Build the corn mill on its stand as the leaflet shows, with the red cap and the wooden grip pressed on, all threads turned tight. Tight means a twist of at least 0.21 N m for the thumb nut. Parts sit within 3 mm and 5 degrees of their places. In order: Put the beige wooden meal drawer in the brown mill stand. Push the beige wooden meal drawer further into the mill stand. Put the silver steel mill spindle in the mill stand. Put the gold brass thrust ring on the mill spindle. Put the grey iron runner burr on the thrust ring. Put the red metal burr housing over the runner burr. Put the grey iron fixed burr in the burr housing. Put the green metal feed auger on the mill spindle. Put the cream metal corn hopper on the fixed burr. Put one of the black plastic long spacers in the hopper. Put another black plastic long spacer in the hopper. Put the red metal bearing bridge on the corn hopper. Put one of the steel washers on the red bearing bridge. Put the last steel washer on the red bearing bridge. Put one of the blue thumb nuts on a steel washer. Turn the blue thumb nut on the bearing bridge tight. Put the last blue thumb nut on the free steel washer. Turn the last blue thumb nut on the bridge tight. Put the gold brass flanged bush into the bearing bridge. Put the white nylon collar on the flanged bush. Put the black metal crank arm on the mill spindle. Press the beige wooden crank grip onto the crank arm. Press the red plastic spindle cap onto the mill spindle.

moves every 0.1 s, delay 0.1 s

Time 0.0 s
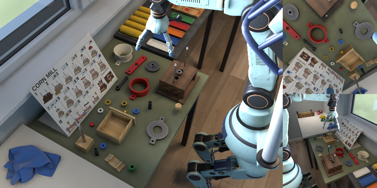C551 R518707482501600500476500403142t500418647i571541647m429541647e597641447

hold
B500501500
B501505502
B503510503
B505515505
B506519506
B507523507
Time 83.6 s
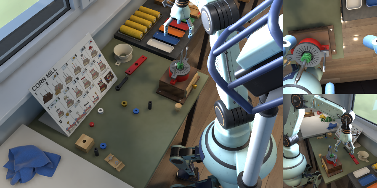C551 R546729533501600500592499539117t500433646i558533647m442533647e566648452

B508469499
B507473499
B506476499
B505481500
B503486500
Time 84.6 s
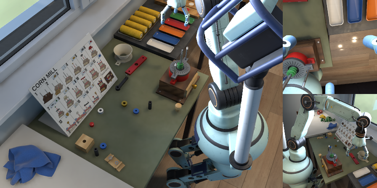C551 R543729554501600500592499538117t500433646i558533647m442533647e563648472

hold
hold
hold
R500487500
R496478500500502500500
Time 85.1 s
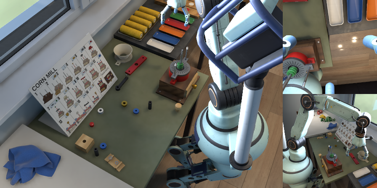C551 R544728554501600499592499538117t500433646i558533647m442533647e563648472

R480490501500505500500
R463508502500509500500
R455523502500513500500
R455531502500515500500
R455534502500516501500
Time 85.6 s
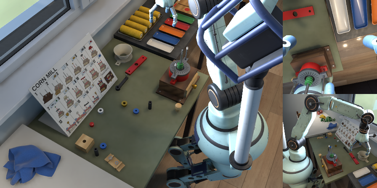C551 R528730555502600500597499523117t500433646i558533647m442533647e558651475

R454535502500518501500
R454535501501519501500
R454536501501519501500
R454535501501518501500
R454536502500518501500
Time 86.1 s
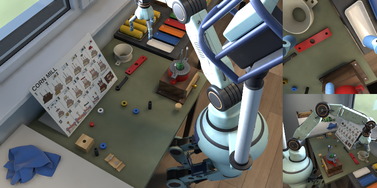C551 R503749555502600499599498488117t500433646i558533647m442533647e546662483

R454535502500517501500
R456535502501516501500
R462532502501512501500
R469529502500509501500
R479524502500506501500
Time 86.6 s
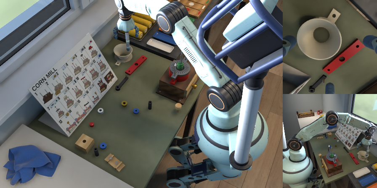C551 R479767556501600499592499461117t500433646i558533647m442533647e532680491

R489518502501504501500
R496509501
hold
hold
R500510500
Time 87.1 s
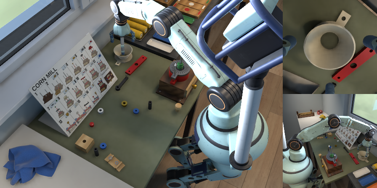C551 R475774556501600500590499456117t500433646i558533647m442533647e528687493

R500520499500499501500
R500524499
R500524500
R500520500
R500513500
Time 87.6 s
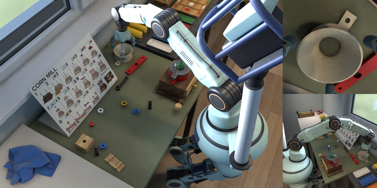C551 R475784556500600500590500457117t500433646i558533647m442533647e527690494

R500507500
hold
hold
Rt500507500i495497500m505497500
Rt500513500i490494500m510494500
Ri490494500m510494500
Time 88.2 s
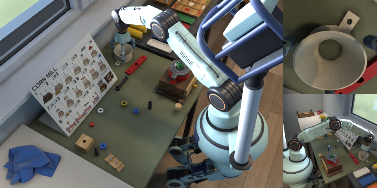C551 R475787556500600500590500457116t500434646i557533647m443533647e526692495

Rt500508500i490494500m510494500
Ri491495500m509495500
Rt500494500i498499500m503499500
Rt500498501i495497500m505497500
Rt500503501i491495500m509495500
Ri490495499
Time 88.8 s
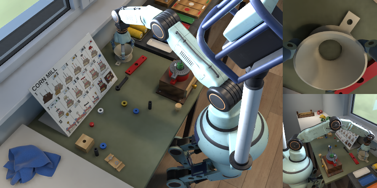C551 R475787556500600500590500457093t500443647i546526647m454526647e526692495

Rt500511499i486492498m514492498
Rt500510499
hold
hold
R500488499t500508500
R500475499
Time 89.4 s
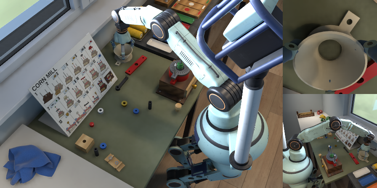C551 R475787556500600500590500457088t500445646i544525647m456525647e526692495

R500461499
R500454499
R500455500
R500462501499500499500
R500472501
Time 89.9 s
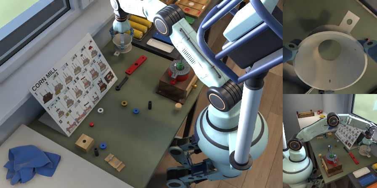C551 R475765556500600500590500457088t500445647i544525647m456525647e529684491

R500481501
R500490501
hold
Ri486494499m513493499
hold
B499501499
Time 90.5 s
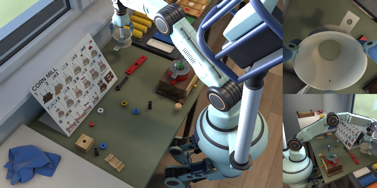C551 R475758556500600499590499457088t500445647i544525647m456525647e530682491

B496503491
B489506477
B481510461
B475514448
Ri487493498m514494498 B470518438
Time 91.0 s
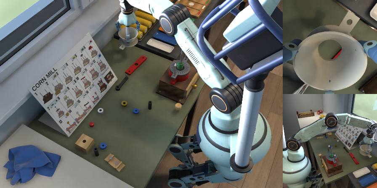C551 R487759560501600499587499451088t500445647i544526647m456525647e538683491

B468520434
B468520433
R500499499 B470518437
B474515445
B480511458
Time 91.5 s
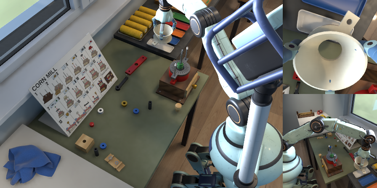C551 R535758565500600499573499431088t500445647i544525647m456526647e568682487

B487508471
B494504487
hold
hold
hold
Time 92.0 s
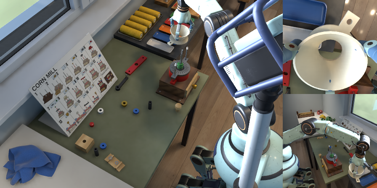C551 R553758564500600499566500425088t500445647i544525647m456526647e578682483

hold
hold
hold
R500486497500499500500
R500471492500497500500
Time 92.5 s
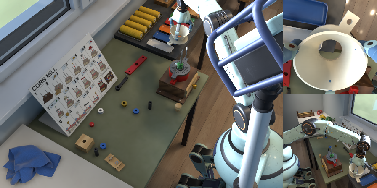C551 R553758564500600499566499425088t500445647i544525647m456526647e578682483

R500460481500495500500
R499454470500493500500
R498456460500492500500
R497461453499492500500
R497465448499491500500
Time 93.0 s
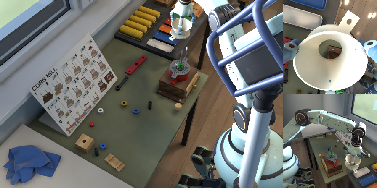C551 R553738552500600500573500432088t500445647i544525647m456526647e580666470

R498468447499491499500
R498470446499492499500
R497472445499492500500
R497478443499492500500
R495488444499493500500
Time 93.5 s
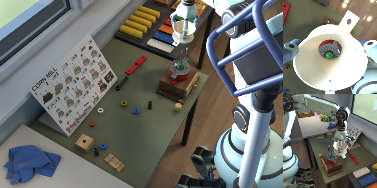C551 R552721523500600500583500445088t500445647i544525647m456526647e584647443

R495506457i486494498
R497523474499498500500
R498527489
R499521497
R500511499
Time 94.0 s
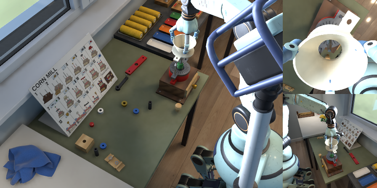C551 R551725503500600500587500451088t500445647i544526646m456526647e588641429

hold
R500499500
hold
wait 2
R500501500
R500502500
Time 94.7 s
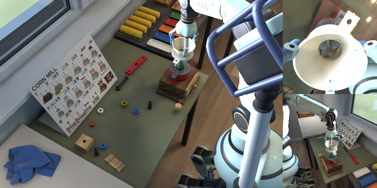C551 R550729503500600499587500451088t500445647i544526646m456526647e588641430

R499503501500499499500
R499504501
R500504500
R500504500
R500504500
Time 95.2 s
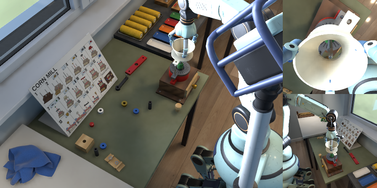C551 R550731503501600499588499452088t500445647i544526646m456526647e587642430

R500504500
R500502500
hold
hold
R500506500
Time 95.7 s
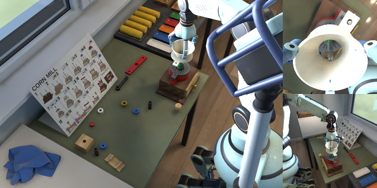C551 R550733503501600499588499452088t500445647i544526646m456526647e587642431

R500513499
R500521499500500501500
R500526500
R500529500m514495498
R500529500
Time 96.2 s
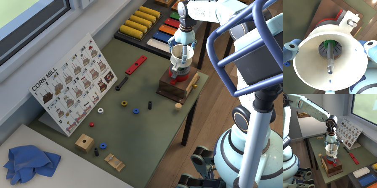C551 R550741503500600499588499452088t500445647i544526646m456526647e585643434

R500524500
R500518500t500505500i489496499m511495499
R500509499t500502500i496498500m503498500
Rt500499500i501500500m499500500
Rt500496500i503501500m497501500
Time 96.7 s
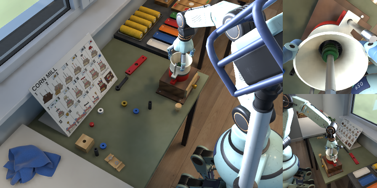C551 R550754503500600499588500452089t500445646i544526646m457527646e583645438

R500500500t500495500i504502500m496502500
Rt500486500i514507500m486507500
Rt500490500i512506500
Rt500495500i508504500m491504500
hold
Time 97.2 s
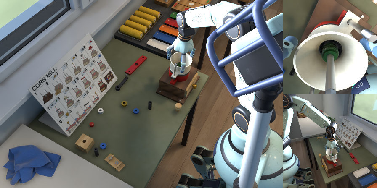C551 R550754503500600499588500452114t500433647i555532647m445532647e583645438

hold
hold
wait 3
R500486500t500513500i490494500m510494500
R500469500500499500500
R499453500500497500500i490494500m510494500
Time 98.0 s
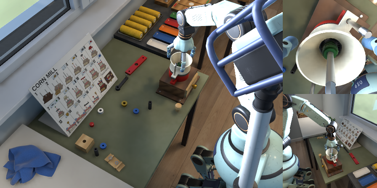C551 R550749503500600499588500452106t500440647i553531647m446531647e583645437

R495446498500494500500t500505500i502501500m497502500
R481452494500492499500i505503500m495503500
R466469489500491499500t500503500
R456499486500490500500t500506500
R453524483500489500500t500509500
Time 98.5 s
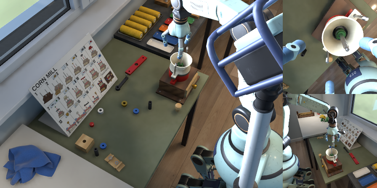C551 R542728500501600500593499462099t500448647i552530647m447530647e586642430

R456537478499489500500t500511500
R461541471499489501500t500511500
R469542464500489501500t500511500
R475542458500488501500t500512500
R482541455500489501500t500513500
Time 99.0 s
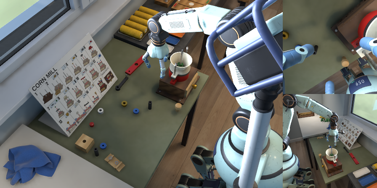C551 R520746486501600500598499482091t500463647i553530647m447531647e577646433

R487541455500491501500t500507500i499500500m501499500
R491541462500493501500t500503498i492496500m508496500
R493540473499494500500t500505500i496498500m504498500
R496534485499496500500i490494500m510494500
R498523494500498501500t500503501i490494500m510494500
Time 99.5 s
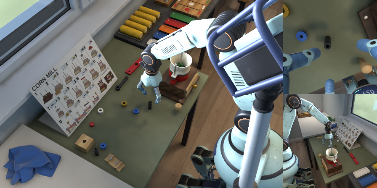C551 R513770464502600500600498500075t500476646i548528647m451528647e569649432

R500511497500499501500t500501500i490494500m510494500
Ri490494500m510494500
R500500500i490494500m510494500
Ri490494500m511494500
Ri489494500m511494500
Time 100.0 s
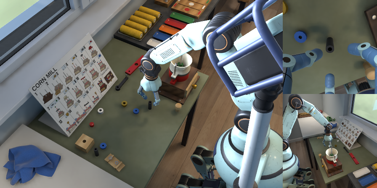C551 R513775463501600500600499501051t500478647i534520647m466520647e566651433

Ri489494500m511494500
hold
Rt500504498i496498498m504498498
R500502500t500501500i496497500m505497500
R500508501t500504499i495497498m505497498
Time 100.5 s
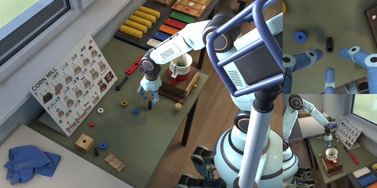C551 R513775463501600500600499501032t500479646i522513646m478513646e566651433

R500515501t500507498i490494496m510494496
R500518500500499500500t500501500i498499499m502499499
R500519500t500496501i501501501m499501501
R500515500i504502503m496502503
R500511500
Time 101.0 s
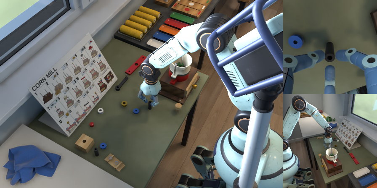C551 R513783464501600500600499502024t500481646i517510645m483510645e562654435

hold
hold
R500500500
Rt500504500i495497500m504497500
hold
Rt500505500m505497500
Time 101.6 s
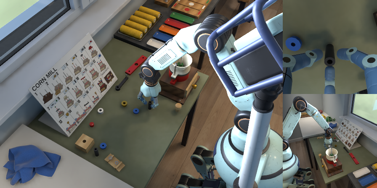C551 R513785464501600500600499502028t500478646i519511647m481511647e560655436

Rt500505500i495497500m505498500
Rt500504500i495497500m505498500
Rt500504500i495497500m505497500
Rt500502499i496498498m504498498
Rt500507496i490494494m510494494
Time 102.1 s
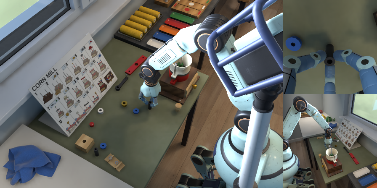C551 R513785464501600500600499502014t500485647i513507648m487508648e560655436

Rt500512494i485491490m515491490
Rt500513493i484491489m516491489
Ri485491490m515491490
Rm514491491
Ri486491491
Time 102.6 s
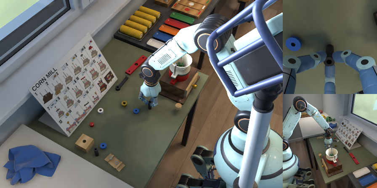C551 R513785464501600500600499502011t500485646i511507646m488507646e560655436

hold
hold
R500485500
R501469501
R502454505
R504444511
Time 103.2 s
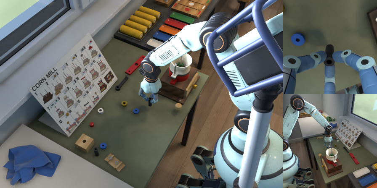C551 R513776464500600500600500502011t500485646i511507646m488507646e564652434

R507443522
R511450533
R514458544500501500500
R517466550
R520469552500500500500
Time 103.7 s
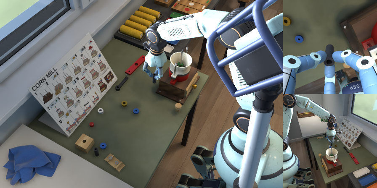C551 R518751478500600500600500501011t500485646i511507646m488507646e576645431

R525470550
R531470545501500500500
R539470540i487490492m513490492
R546473534
R550478529500500500500
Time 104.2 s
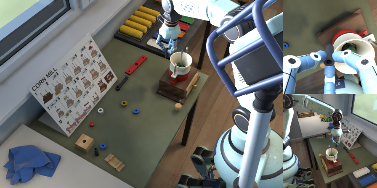C551 R533734504499600500600501501011t500485646i511507646m488507646e581645436

R548484524
R545488520501500500500
R533497514
R520505508
R508505504
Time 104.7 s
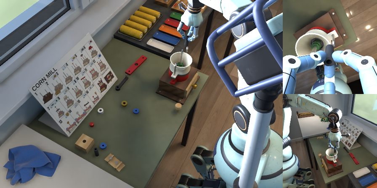C551 R558726517497600500600503501012t500485646i511506646m488506646e587644437

hold
hold
hold
R500502500
R500503500
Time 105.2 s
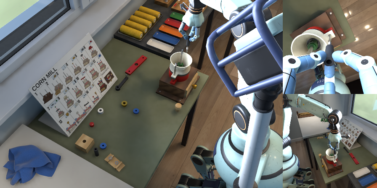C551 R559727517498600500600502501012t500485646i511506646m488506646e587644438

R500504500
R500505500
R500505499
R499504499i487489491m513490492
R499504500
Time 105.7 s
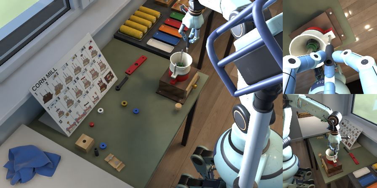C551 R559730517498600500600502501012t500485646i511506646m488506646e587644438

R500504500
R500503500
R500502500
hold
hold
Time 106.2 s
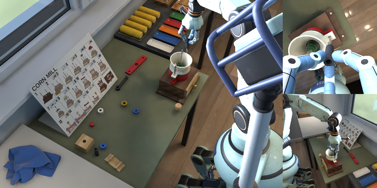C551 R559731517498600500600502501012t500485646i512506646m488506646e587644438

hold
R501504500
R501510500
R500515500501500501500
R500519500
R500524500
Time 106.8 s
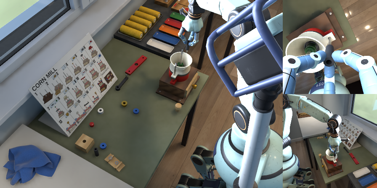C551 R559734517498600501600502501011t500485646i512506646m488506646e587644439

R500523501t500514493i488490492m512490492
R500519500
R500513499t500510495i491492494m509493494
R500507499t500504498i497497498m503498498
R500502500t500499500i501500500m499501500
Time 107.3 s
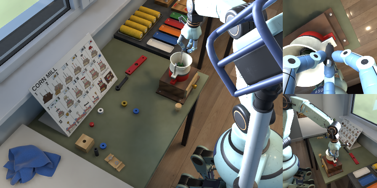C551 R559746517497600501600503501012t500485646i511506646m488506646e585646442

Rt500497500i502502500m497502500
Rt500496500i503502500
Rm498501500
Rt500499500i503501500m498501500
Ri502501500m498501500
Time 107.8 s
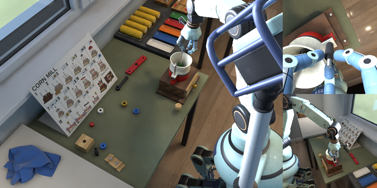C551 R559746517497600501600503501018t500481646i514508646m485508646e585646442

Ri502501500m498501500
Ri501501500
Rt500499500
hold
Rm500501500
R500498500t500498500i502502500m498502500
R500486500
R499472499
R492460491500499499500
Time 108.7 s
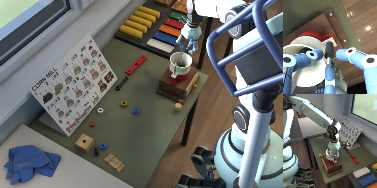C551 R559744517497600501600503501026t500479646i518510646m482511646e585646441

R483457481500498499500
R472470470499497500500
R464487461499496500500
R460505458499495500500
R460516458500495500500
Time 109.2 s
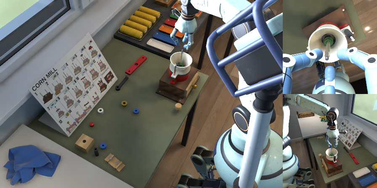C551 R548727505498600501600502506028t500478646i519511646m481511646e587641430

R461521458500495500500
R462521458499494500500
R461520457499494500500
R461519457499494500500
R461519457499494500500
